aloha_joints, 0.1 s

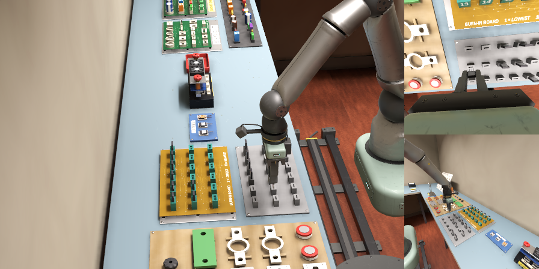R joints -31 17 -8 121 3 42 20, 423 169 900, 0 0 -100, 1 -100 0, 19. Torso joints 463. Base. Camera 632 1659 1984, -1 -85 -53, -100 4 -4
[-0.543, 0.303, -0.143, 2.104, 0.061, 0.737, 0.355, 0.17, 0.463, 0.000, 0.000, 0.000]

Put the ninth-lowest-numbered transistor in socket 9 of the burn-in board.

[-0.487, 0.344, -0.151, 2.017, 0.069, 0.786, 0.290, 0.00, 0.463, 0.000, 0.000, 0.000]
